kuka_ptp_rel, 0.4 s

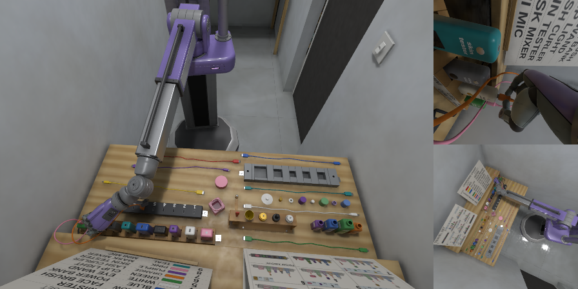R joints 15 77 274 -78 -48 24, 825 -394 133, -22 -86 -46, 95 -30 11, 0, tips 15 37 104, 19 59 104, 7 33 70, -8 29 64, -17 31 57. Torso joints 692. Base. Camera 1054 48 891, -55 3 -83, 9 100 -2

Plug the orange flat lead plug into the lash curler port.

PTP_REL {A1 -0.55, A2 0.13, A3 9.9, A4 0.23, A5 -4.07, A6 1.28}
GRIP(0.4)
SET_thumb({thumb_x -2.1, thumb_y -0.2, thumb_z 1.0})
SET_index({index_x 1.2, index_y -1.1, index_z -1.9})
